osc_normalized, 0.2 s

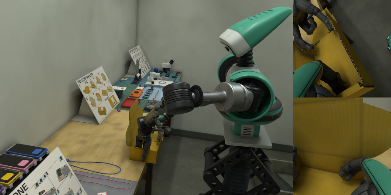R 430 -54 847, -4 67 -74, 100 5 -1, 70, tips 16 5 125, 24 90 125, 6 89 125, -10 40 66, -22 39 59. L 425 111 825, 6 22 -97, -11 97 21, 5, tips 13 -30 124, 22 -49 124, 6 -51 123, -10 -43 56, -22 -42 51. Base. Camera 205 1251 1540, 18 -92 -33, -97 -22 6

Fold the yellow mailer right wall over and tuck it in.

[0.005, -0.114, 0.000, 0.000, 0.000, 0.000, -0.49, 0.000, 0.000, 0.000, 0.000, 0.000, 0.000, 0.000, 0.000, 0.000, 0.000, 0.000, 0.000, 0.000, 0.000, 0.000, 0.000, 0.000, 0.000, 0.000, 0.000, 0.000, 0.99, 0.000, 0.000, 0.000, 0.000, 0.000, 0.000, 0.000, 0.000, 0.000, 0.000, 0.000, 0.000, 0.000, 0.000, 0.000, 0.000, 0.000, 0.000]
